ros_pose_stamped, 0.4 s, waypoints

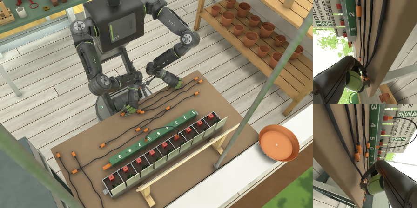R 392 -185 831, 1 -79 -61, 100 0 2, 2, tips 15 34 124, 16 57 125, 7 45 63, -10 43 56, -22 42 51. L 379 222 814, 0 79 -61, -100 0 -1, 10, tips 15 -29 124, 15 -65 125, 6 -43 74, -10 -40 66, -21 -39 60. Base. Camera 1137 -503 2206, -43 31 -85, 55 83 3
right_pose: {position: {x: 0.3921, y: -0.1852, z: 0.8306}, orientation: {x: 0.639, y: 0.631, z: -0.306, w: 0.317}}
right_gripper: {position: 0.0019}
right_thumb: {thumb_x: 0.0151, thumb_y: 0.0341, thumb_z: 0.1237}
right_index: {index_x: 0.0160, index_y: 0.0570, index_z: 0.1251}
right_middle: {middle_x: 0.0067, middle_y: 0.0451, middle_z: 0.0627}
right_ring: {ring_x: -0.0102, ring_y: 0.0426, ring_z: 0.0561}
right_little: {little_x: -0.0219, little_y: 0.0418, little_z: 0.0508}
left_pose: {position: {x: 0.3785, y: 0.2225, z: 0.8140}, orientation: {x: -0.638, y: 0.633, z: 0.308, w: 0.313}}
left_gripper: {position: 0.0101}
left_thumb: {thumb_x: 0.0151, thumb_y: -0.0289, thumb_z: 0.1242}
left_index: {index_x: 0.0150, index_y: -0.0650, index_z: 0.1251}
left_middle: {middle_x: 0.0065, middle_y: -0.0431, middle_z: 0.0742}
left_ring: {ring_x: -0.0099, ring_y: -0.0404, ring_z: 0.0659}
left_little: {little_x: -0.0211, little_y: -0.0388, little_z: 0.0596}
base: {forward: 0.0000, left: 0.0000, turn_left: 0.000}

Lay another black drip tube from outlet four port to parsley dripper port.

right_pose: {position: {x: 0.3922, y: -0.1859, z: 0.8307}, orientation: {x: 0.639, y: 0.630, z: -0.306, w: 0.317}}
right_gripper: {position: 0.0000}
right_thumb: {thumb_x: 0.0168, thumb_y: 0.0516, thumb_z: 0.1174}
right_index: {index_x: 0.0190, index_y: 0.0402, index_z: 0.1181}
right_middle: {middle_x: 0.0066, middle_y: 0.0440, middle_z: 0.0638}
right_ring: {ring_x: -0.0103, ring_y: 0.0429, ring_z: 0.0560}
right_little: {little_x: -0.0212, little_y: 0.0410, little_z: 0.0514}
left_pose: {position: {x: 0.3795, y: 0.2260, z: 0.8110}, orientation: {x: -0.661, y: 0.648, z: 0.267, w: 0.267}}
left_gripper: {position: 0.0099}
left_thumb: {thumb_x: 0.0153, thumb_y: -0.0296, thumb_z: 0.1236}
left_index: {index_x: 0.0156, index_y: -0.0628, index_z: 0.1254}
left_middle: {middle_x: 0.0067, middle_y: -0.0436, middle_z: 0.0736}
left_ring: {ring_x: -0.0103, ring_y: -0.0400, ring_z: 0.0646}
left_little: {little_x: -0.0208, little_y: -0.0388, little_z: 0.0596}
base: {forward: 0.0003, left: 0.0001, turn_left: 0.000}
